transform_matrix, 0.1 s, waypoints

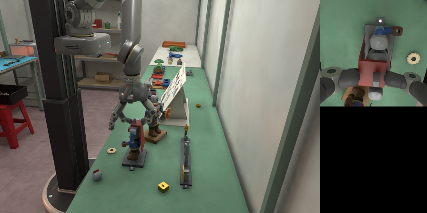R 438 -375 978, 6 -1 -100, -100 -7 -6, 33, tips 0 -31 158, 30 95 176, 0 25 159, -30 103 173. Camera 639 -1185 1425, -12 91 -41, 99 14 3
matrix: 0.065 -0.996 0.061 0.438 -0.998 -0.065 -0.008 -0.375 0.012 -0.060 -0.998 0.978; gripper: 0.033; thumb: 0.000 -0.031 0.158; index: 0.030 0.095 0.176; middle: 0.000 0.025 0.159; ring: -0.030 0.103 0.173

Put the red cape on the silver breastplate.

matrix: 0.062 -0.997 0.048 0.437 -0.998 -0.062 -0.005 -0.375 0.008 -0.047 -0.999 0.970; gripper: 0.018; thumb: 0.000 -0.014 0.151; index: 0.030 0.096 0.176; middle: 0.000 0.000 0.147; ring: -0.030 0.109 0.169
